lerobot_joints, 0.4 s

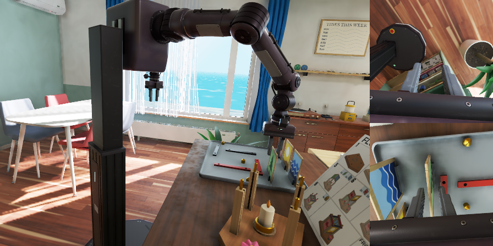R joints 76 86 -111 82 -56 4 52, 344 -568 120, 0 1 -100, -58 81 1, 24. L joints 84 69 -105 136 -77 -16 66, 299 236 217, 0 0 -100, 100 1 0, 36. Torso joints 941. Base. Camera -471 -902 422, 66 71 -25, 74 -67 7
{"right_j1.pos": 75.9, "right_j2.pos": 85.6, "right_j3.pos": -110.6, "right_j4.pos": 81.6, "right_j5.pos": -55.6, "right_j6.pos": 4.1, "right_j7.pos": 51.9, "right_grip.pos": 21, "left_j1.pos": 84.5, "left_j2.pos": 68.7, "left_j3.pos": -104.6, "left_j4.pos": 135.9, "left_j5.pos": -77.2, "left_j6.pos": -15.8, "left_j7.pos": 66.0, "left_grip.pos": 33, "t1.pos": 940.8, "forward.pos": 0.0, "left.pos": 0.0, "turn_left.pos": 0.0}

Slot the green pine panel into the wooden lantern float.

{"right_j1.pos": 70.9, "right_j2.pos": 81.6, "right_j3.pos": -112.5, "right_j4.pos": 77.7, "right_j5.pos": -48.7, "right_j6.pos": 5.7, "right_j7.pos": 53.3, "right_grip.pos": 21, "left_j1.pos": 84.5, "left_j2.pos": 68.9, "left_j3.pos": -104.7, "left_j4.pos": 136.0, "left_j5.pos": -77.1, "left_j6.pos": -15.9, "left_j7.pos": 66.1, "left_grip.pos": 33, "t1.pos": 940.8, "forward.pos": 0.1, "left.pos": 0.0, "turn_left.pos": 0.0}
